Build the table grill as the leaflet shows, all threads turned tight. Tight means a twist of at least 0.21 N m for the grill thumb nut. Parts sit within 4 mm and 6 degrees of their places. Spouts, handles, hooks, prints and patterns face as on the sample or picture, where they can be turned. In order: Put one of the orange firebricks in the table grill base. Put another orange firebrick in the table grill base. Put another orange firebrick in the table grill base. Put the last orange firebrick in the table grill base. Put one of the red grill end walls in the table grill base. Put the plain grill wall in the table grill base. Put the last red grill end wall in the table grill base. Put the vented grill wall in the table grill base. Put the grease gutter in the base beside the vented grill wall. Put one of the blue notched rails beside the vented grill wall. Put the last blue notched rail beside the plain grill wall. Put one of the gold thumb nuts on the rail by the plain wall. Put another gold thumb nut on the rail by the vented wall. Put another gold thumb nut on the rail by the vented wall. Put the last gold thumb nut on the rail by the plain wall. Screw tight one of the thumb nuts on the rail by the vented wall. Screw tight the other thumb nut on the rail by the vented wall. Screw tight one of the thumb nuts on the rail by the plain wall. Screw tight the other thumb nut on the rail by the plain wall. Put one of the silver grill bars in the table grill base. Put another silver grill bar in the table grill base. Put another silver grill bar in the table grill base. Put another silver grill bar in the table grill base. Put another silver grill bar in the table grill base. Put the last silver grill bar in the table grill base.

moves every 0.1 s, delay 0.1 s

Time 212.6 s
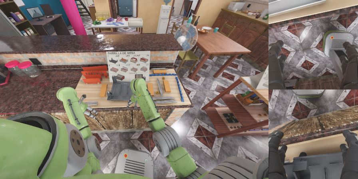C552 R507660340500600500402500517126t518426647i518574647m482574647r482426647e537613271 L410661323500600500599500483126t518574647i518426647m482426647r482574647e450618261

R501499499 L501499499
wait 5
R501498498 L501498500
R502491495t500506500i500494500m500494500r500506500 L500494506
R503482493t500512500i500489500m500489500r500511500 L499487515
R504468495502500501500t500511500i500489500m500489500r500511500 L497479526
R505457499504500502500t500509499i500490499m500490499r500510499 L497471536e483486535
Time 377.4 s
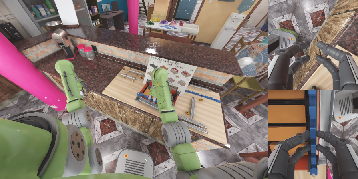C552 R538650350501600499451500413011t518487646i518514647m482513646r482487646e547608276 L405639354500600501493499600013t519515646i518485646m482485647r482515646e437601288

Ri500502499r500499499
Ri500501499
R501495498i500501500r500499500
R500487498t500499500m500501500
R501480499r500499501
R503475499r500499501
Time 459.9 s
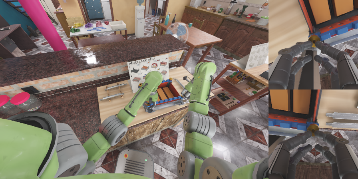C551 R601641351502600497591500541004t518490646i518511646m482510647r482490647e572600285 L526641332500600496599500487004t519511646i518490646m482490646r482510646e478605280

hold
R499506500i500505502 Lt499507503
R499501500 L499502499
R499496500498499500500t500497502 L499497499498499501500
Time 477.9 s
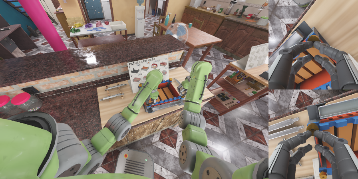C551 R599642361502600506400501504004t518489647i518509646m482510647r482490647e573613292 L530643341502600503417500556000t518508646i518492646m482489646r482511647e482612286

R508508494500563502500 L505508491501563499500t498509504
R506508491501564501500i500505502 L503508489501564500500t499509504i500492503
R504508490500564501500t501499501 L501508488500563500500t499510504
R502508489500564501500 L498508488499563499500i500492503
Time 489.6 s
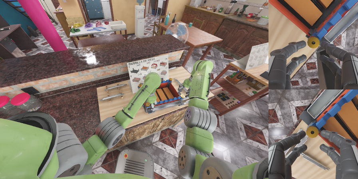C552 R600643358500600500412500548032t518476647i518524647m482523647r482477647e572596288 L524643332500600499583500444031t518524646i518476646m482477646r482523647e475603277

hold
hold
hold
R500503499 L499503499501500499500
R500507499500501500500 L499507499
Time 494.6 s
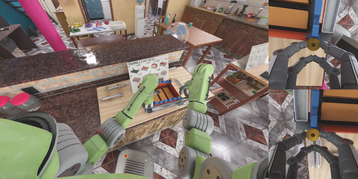C552 R602646356500600500467500595022t517481646i518519646m482506645r482497645e573604287 L522647334500600500533500406021t520519646i518481646m482495645r482505646e475608278

hold
Rt501515495i499479492m500481490r500519490 Lt499486495i501521492m500519490r500480490
Rt499500500i500499500m500499500r500501500 Lt500499500i500501500m500501500r500499500
Rt500499500i500501500m500501500r500499500 Lt500501500i500499500m500499500r500501500
Rt501499500i500501500m500501500r500499500 Lt500501500i500499500m500499500r500501500
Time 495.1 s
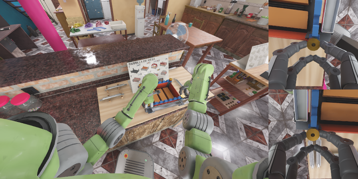C552 R602646356500600500467500595023t516480647i518519647m482507646r482496646e573604287 L522646334501600500533500406023t520520646i518480647m482494646r482505646e475608278

Rt501499499i500501499m500501499r500499499 Lt500501499i500499499m500499499r500501499
Rt500498499i500502499m500502499r500498499 Lt500502499i500498499m500498499r500502499
Rt501494500i500506500m500510500r500490500 Lt499507500i500495500m500490500r500510500
Rm500514501r500484501 Li500495500m500485501r500515500
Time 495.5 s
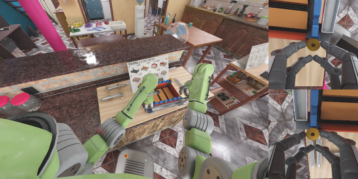C552 R602646356500600500468500595030t517477646i518522646m482510646r482493645e573603287 L522646334501600500532500405029t520522645i518477646m482492645r482508646e475608278

Rt501497500i500503500 Lt499503501i500497501
Rt501501500i500499500r500491500 Lt499499500i500501500r500508500
R498496499t501503500i500497500m500503500r500496500 L499496499t499497500i500503500
R499489499t501504500r500498500 L499489499t500497500m500498500
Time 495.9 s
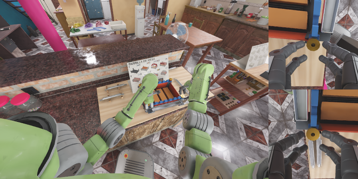C552 R602646356500600500468500595036t518473646i518526646m482522647r482478646e573603287 L522646334501600500532500405036t519526646i518474647m482478647r482522646e475608278

R498482500 L498482500m500499500
R495478502t500501500 L497478503
R488478507 L495480510
R480479514 L492485518
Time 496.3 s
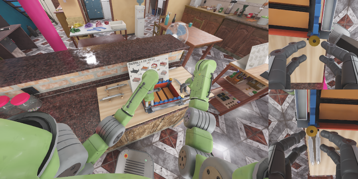C552 R601639357500600500468500595031t519477646i518524646m482523647r482477646e573600288 L522639335501600500532500405031t519524646i518476647m482477647r482523646e475603279

R475484517e492482512 L485490526e502495510
R476491515e492486510 L477494531e500497520
R482497509e494494506 L473499530
R490503503e497501502 L475505522
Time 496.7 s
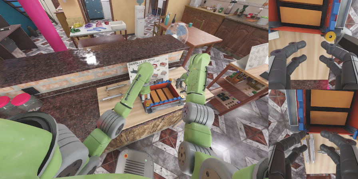C552 R592635363500600499468501595031t519477646i518524646m482523647r482477646e570594292 L515637347501600499532499405031t519524646i518476647m482477647r482523646e475600285

R496502500 L482507513e496505507
R498501498 L491507505e498502503
L497504501
L499502499
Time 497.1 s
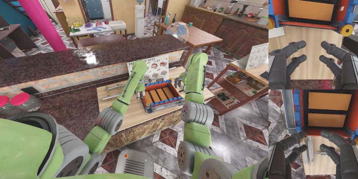C552 R591635364500600500468500595031t519477646i518524646m482523647r482477646e569593292 L509639352501600499532499405031t519524646i518476647m482477647r482523646e474601288

hold
hold
B500499500
B504493503
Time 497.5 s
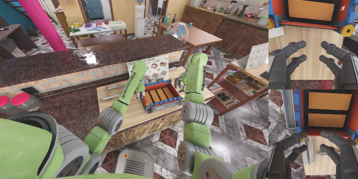C552 R591635364500600500468500595031t519477646i518524646m482523647r482477646e569593293 L509639352501600500532499405031t519524646i518476647m482477647r482523646e473602288

B510483507
B517470513
L505501501500500501500 B522459517
B527450520
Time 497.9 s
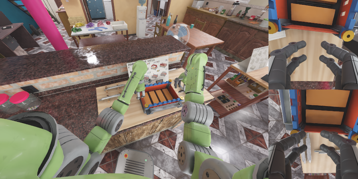C551 R592634365501600500468500595031t519477646i518524646m482523647r482477646e572593294 L510639353502600500532500405031t519524646i518476647m482477647r482523646e477602290

B530446521
B531446522
B529450521
B525455519
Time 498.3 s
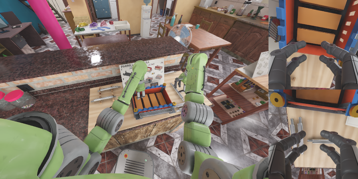C552 R590636364500600500468500595031t519477646i518524646m482523647r482477646e567593293 L508639352500600500532500405031t519524646i518476647m482477647r482523646e472602288

B520464515
B513476511
B506489505
hold
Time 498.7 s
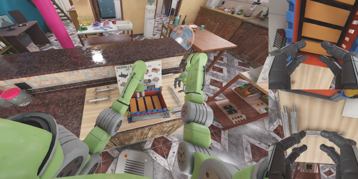C552 R589635363500600500468500595031t519477646i518524646m482523647r482477646e566593291 L507639352500600500532500405031t519524646i518476647m482477647r482523646e470602287

hold
L497499498
hold
hold
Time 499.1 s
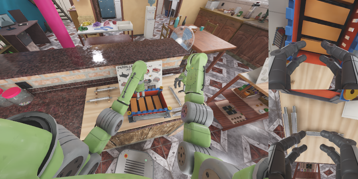C551 R591634364501600500468500595031t519477646i518524646m482523647r482477646e570593293 L509639352501600500532500405031t519524646i518476647m482477647r482523646e475602288

hold
hold
hold
hold
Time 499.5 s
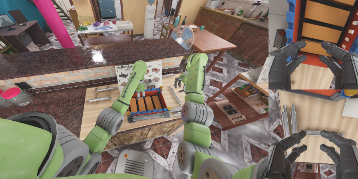C552 R591635364500600500468500595031t519477646i518524646m482523647r482477646e568593292 L509639352500600500532500405031t519524646i518476647m482477647r482523646e473602288

hold
hold
hold
hold
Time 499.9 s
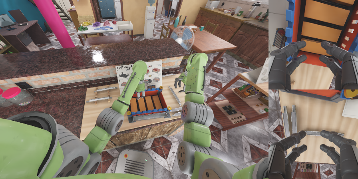C552 R591635364500600500468500595031t519477646i518524646m482523647r482477646e569593293 L509639352501600500532500405031t519524646i518476647m482477647r482523646e474602288

hold
hold
R494499501500495500500t500503500i500497500m500496500r500503500 L493499498500496500500t500497500i500504500m500504500r500497500
R488500504501488500500t500509500i500491500m500490500r500509500 L487499499500491500500t500492500i500509500m500510500r500491500
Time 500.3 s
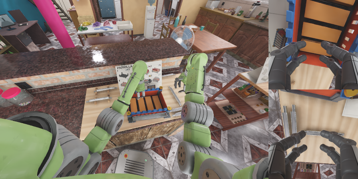C552 R591635364500600500468500595031t519477646i518524646m482523647r482477646e568593292 L509639352500600500532500405031t519524646i518476646m482477647r482523646e473602288

R481500508501480500500t500511500i500488500m500488500r500512500 L482499502499484500500t500489500i500512500m500512500r500489500
R476500511501474500500t500502500i500496499m500496499r500504499 L478498506499478500500t500494500i500505499m500501499r500496500
R474499513501470500500t500511496i500484494m500484493r500516494 L476496509499475501500t500493498i500511496m500511496r500490497
R473499513501469500500t500504500i500496500m500497500r500503500 L475495510498473501500t500499500i500502500m500503500r500499500
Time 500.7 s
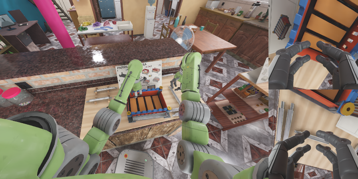C552 R583636368500600501440500580013t519485646i518514646m482513646r482486646e566592295 L501639354500600499555499417011t519514646i518486646m482485646r482514646e471600288

R472498513502468500500t500506498i500492497m500491497r500508497 L474494510498472501500t500497501i500502501r500497501
R472498513502468500500t500513493i500481490m500480490r500519490 L475494510499471501500t500497499i500504499m500504499r500494498e493492508
R473498513502468499500t500500501i500500501m500500501r500500501 L476496510500472502500t500485493i500521489m500521489r500478489
R473499512502468499500t500501501i500499501m500498500r500503500 L477500509499473502500t500498499i500503499m500504499r500497499
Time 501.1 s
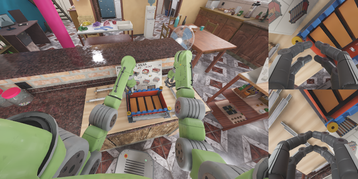C552 R572635374500600502411499545000t519493644i518504642m482505643r482494643e561590297 L491636359500600497584498446001t519509645i518492645m482492645r482507645e467595290

R473501512501468500500t500498501i500503502m500502501r500499501 L481505507499477501500t500493497i500510496m500512495r500489495
R474503512501469500500t500498501i500504502m500504502r500497502 L486507505500482501500t500498500i500502500m500504499r500497499
R478506510502473499500 L493507502500489501500t500503501i500496502m500497501r500503501
R484509507502478499500 L497505500500494501500t500504502i500494503m500495502r500506502
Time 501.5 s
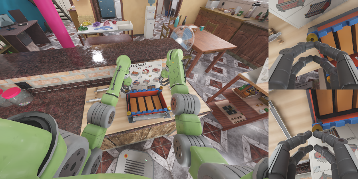C552 R561636380499600504400499501002t519490646i518508646m482509646r482491646e557587301 L484639362499600495597499474000t519508645i518495644m482494645r482506644e465594292

R491507503501485500500
R496505500501492500500 L500500498r500503501
R499502499 Lt499500500r500500501
hold
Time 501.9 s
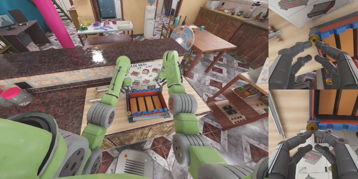C552 R557640382499600505402500482004t519490646i518510646m482510647r482490647e554588302 L484640362499600495597500477005t519511646i518490647m482490646r482511646e465594292

hold
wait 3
R501500498 L501499498
hold
R501499498
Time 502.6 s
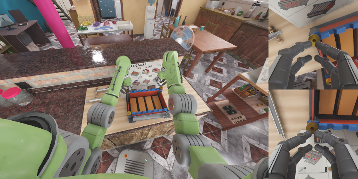C552 R557640382499600505402500482004t519490646i518510646m482510647r482490647e554589302 L484640362499600495597500477005t518511646i518489647m482489646r482510647e465594292

L500499499
hold
R500500498500497500500
R497501496500482500500 L500501498500499500500
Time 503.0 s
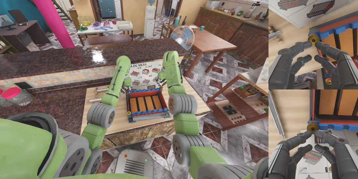C552 R558640382499600505402500482004t519490646i518510646m482510647r482490647e555589302 L484640362499600495597500477005t518511646i518489647m482489646r482510647e465594292

R495503494500466500500e500501499 L500503497500498500500
R493502493500451500500e499503499 L500502497500497500500
R493501491500443500500e499504500 L500500498500496500500
R494498490500439500500e499501499 L501499499500495500500
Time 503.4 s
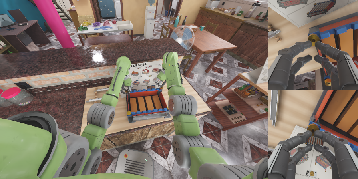C552 R556641380497600504425500434004t519490646i518510646m482510647r482490647e554589301 L484640362499600495598500480005t518511646i518489647m482489646r482510647e465594292

R495499489500438500500e500500500 L501500499500495500500
R498499488500438500500e500501500 L501500498500495500500
R500500488499438500500e501500499 L501500498500495500500
R503500488499438500500 L501499498500495500500
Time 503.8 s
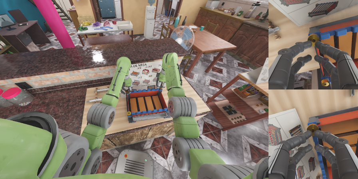C552 R554641376495600500504500400004t519490646i518510646m482510647r482490647e554591299 L484641362499600494599500487005t518511646i518489647m482489646r482510647e465595292

R505499489500438500500e501497498 L501499499500495500500e501503502
R507499490500439501500e502501499 L501499499501495500500e501504502
R508499492500439501500e502502501 L501499499500495500500
R510499495500438500500e502500502 L500499498500495500500
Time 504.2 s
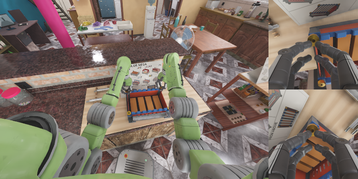C552 R556640372497600496580500440004t519490646i518510646m482510647r482490647e554590298 L485640362500600495600500494005t518511646i518489647m482489646r482510647e465594292

R510500496500439500500e502498503 L500500498500495500500
R509501498500445500500e502492501 L500502498e500505502
R508503500500455500500 L501503499500498500500
R504507499500473500500 L500506499
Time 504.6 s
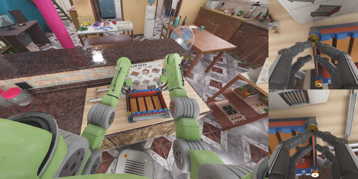C552 R560642371501600495598500518004t519490646i518510646m482510647r482490647e555589298 L485642361500600494600500500005t518511646i518489647m482489646r482510647e465595292

R501507499500492500500 L500506499500501500500
R498508497500511500500i500501501 L498507499500512500500
R496507497499527500500t499499501 L496507500500526500500
R493507498498543500500 L493506502499543500500t500500501
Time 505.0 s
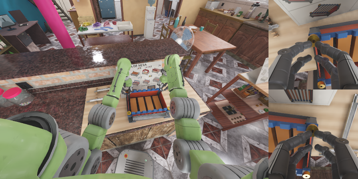C551 R561643372501600497597500523003t519491646i518510646m482510647r482490647e556589299 L485643363500600496599500490005t518511646i518490646m482489646r482510647e465597293

R490507500498556500500t500498501 L491506504498555500500
R490508502498562500500i500502501 L492506507498561501500
R490508503499563500500 L493506508499562501500t500500501e500507504
R492507506499563500500t501498502e498513502 L495507509499563501500e500504504
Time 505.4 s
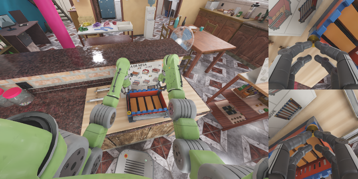C551 R557642373497600497585501448003t518490646i518509646m482510647r482490647e555593300 L482643365497600498564500423003t518509646i518490646m482489646r482510647e465601295

R493507508498563501500t501497502i500503502e499504503 L497506510499563501500t500501501i500499501e501502504
R496507509498563501500 L499506511499563502500t500502501
R498508510498563501500 L501507511500562502500
R500508510499563501500t501496502i500503502e501509505 L504507510500562502500e502508504
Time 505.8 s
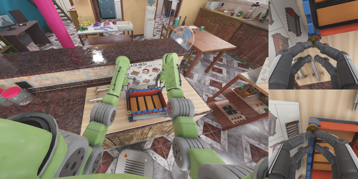C551 R554641377496600500514501401003t518491646i518510646m482510647r482490647e554595302 L481641369496600501480500402003t519510646i518491646m482489646r482510647e466600297

R503508510499564501500 L506507508500563501500t499502502i500498502
R505508509499563501500 L508507507500563501500i500497502
R507508508500563501500t501495502 L510507505500562501500t499503502
R509508506500563501500e502510501 L511507503501562501500e503510501
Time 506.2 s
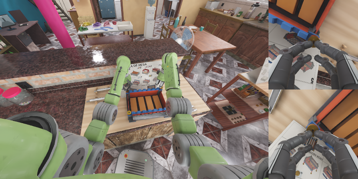C551 R555642381497600504432501427003t518491646i518510646m482510647r482490647e555598305 L484642373499600504411501454002t519509647i518491647m482489646r482510647e466603300

R511508504500563501500i500504502e502505500 L511507501501563501500t498503501i500496501e502508499
R512508502500563501500t500495502e502503499 L511507498501563500500e502506497
R512508499500564500500i500504503e501504498 L511507496500563500500e501505497
R512508497500564500500t500494503i500505503 L511507494500562500500t499504502i500496502e501503495
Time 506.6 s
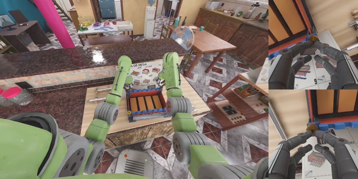C551 R559641383500600505400500496003t519491646i518510646m482510647r482490647e555599306 L487642373502600505404500529003t519509646i518491646m482489646r482510647e467605300

R511508495500563500500 L509507492501562500500t499504502i500495502e500502494
R510508492500563500500t500494502 L507507490500563499500e499500492
R508508490500563500500 L505507489500563499500e498498492
R506508489500563500500i500506502 L503507488499563499500e498497492
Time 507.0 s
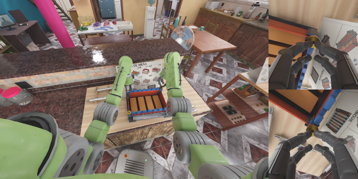C551 R563641381504600503443500582003t518490647i518509647m482510647r482490647e556600306 L490641369504600502473500596003t518509646i518491646m482489646r482510647e468603298

R504508488500563499500 L501507487499563499500t499505502i500495502e498497492
R501508487500564499500i500507503 L498507488499563499500e497498493
R499508487500561499500t501494503i500508503e499507495 L496507489499560499500i500494503
R498508489499551500500e499504495 L496507491498550499500t499505502
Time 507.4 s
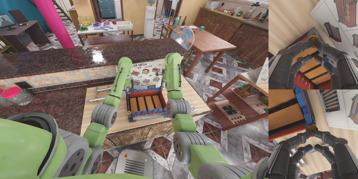C551 R565641377505600500517500599003t518490646i518509646m482510647r482490647e557604304 L490642365504600499549499587003t518510646i518490646m482489646r482510647e467601295

R497508492499538499500e499503497 L497507494498537500500
R498508495499522499500i500508503 L498507496498521500500
Li500493503
Ri500508502 L501507498498502499500
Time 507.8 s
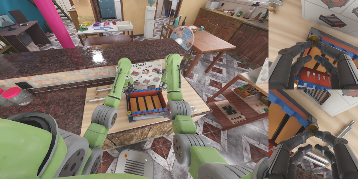C551 R563642374503600498567499574003t519490647i518509647m482510647r482490647e556604303 L488642363502600497587500549004t518511646i518490646m482489646r482510647e467603295

Rt500493502i500509502 Lt499504502
hold
R500507498 L501506498
R500502498i500508503 L501501498
R500497499499499499500 L501497498498499500500
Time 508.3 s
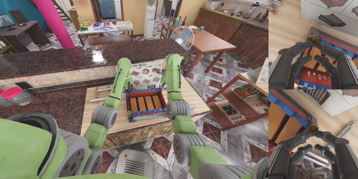C551 R563642374503600498567500574005t519490646i518511646m482510647r482490647e556604303 L488642363502600497588499548004t518511647i518490647m482489646r482510647e466603295

R501496500499489499500 L502496499499488500500i500493502
R502497501499475500500i500501501 L503497501500474500500t501499500
R502498504500458500500t500503499i500495498 L505498503500458499500t501497499i500502499
R502498506500446500500t500505499i500493498 L506498505500446499500t501497498i500505498
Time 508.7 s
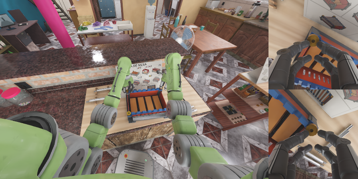C552 R564641374504600497553501585018t519483648i518518649m482510647r482490647e556602302 L488641362503600496578500563014t517514648i518484649m482489646r482510647e466600293

R500499508500440500500t500505498 L504499507500440500500t500498499i500505498
R498499509500439500500t500503499 L503500509500438500500
R496500509500439500500 L501500510500438500500i500502499e501495504
R494500508500439500500e499495502 L498500509500439500500e501500505
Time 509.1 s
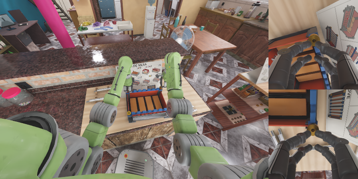C552 R564641378505600501473501596006t519489647i518511647m482510647r482490647e556600303 L491641366505600499506500600007t518511647i518488647m482489646r482510647e466596294

R492499506500439501500e499499502 L496500508500439500500i500501500e500501505
R491500503500439501500e501501503 L494500507500439500500e500500504
R490499501501438501500 L492499506500439500500e500500504
R489499499501438500500 L490499504500438500500
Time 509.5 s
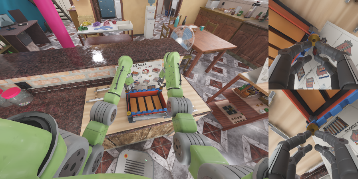C552 R561641381503600504414500550006t519489647i518511647m482510647r482490647e555598304 L490641370504600503434501575006t518511647i518489647m482489646r482510647e466596295

R489499497500439500500e498496499 L490499501501438500500e499500502
R490500494500438500500e499500502 L489500499501438500500e499503502
R491499493500438500500e500502501 L489500497500439500500e499502501
R493499491500438500500e499502501 L490499495500438500500e499499501
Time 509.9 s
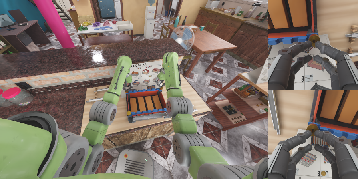C552 R557641381498600504406500465006t519489647i518511647m482510647r482490647e555598303 L486641372500600505400500496005t518511647i518489647m482489646r482510647e466596295

R495500489500439500500e500502502 L492500492500439500500e499501500
R497499488500439500500e500502500 L493499491500438500500e499501500
R499499488500439500500e500502500 L495499489500438500500e499500500
R501499488500438501500e500502501 L496499488500438500500e499500499
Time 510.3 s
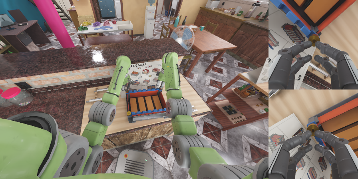C552 R554641377495600501479500402006t519489647i518511647m482510647r482490647e554599301 L481641370496600503449500414005t518511647i518489647m482489646r482510647e465596294

R504500488500438501500e501502501 L499500488500439500500e500500499
R506500489500438500500e501502500 L501500489500438500500e500500499
R508499491500438500500e500502500 L504500489500438500500e501501500
R509499493500438500500e501501501 L506499490500438500500e501502500
